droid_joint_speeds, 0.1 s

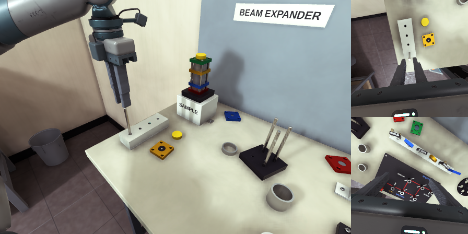R joints 6 133 21 117 140 -90 34, 365 -373 240, 0 0 -100, 0 -100 0, 128. L joints 125 60 -92 115 -62 107 -142, 464 337 162, 1 0 -100, -36 -93 0, 23. Torso joints 514. Base. Head 23 35. Camera 134 35 397, 76 32 -57, 39 -92 0

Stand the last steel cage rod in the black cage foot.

[0.00, 0.00, 0.00, 0.00, 0.00, 0.00, 0.00, 0.00, -0.21, 0.10, -0.04, 0.21, -0.18, -0.18, 0.04, 0.82, 0.000, 0.000, 0.000, 0.00, 0.00, 0.00]
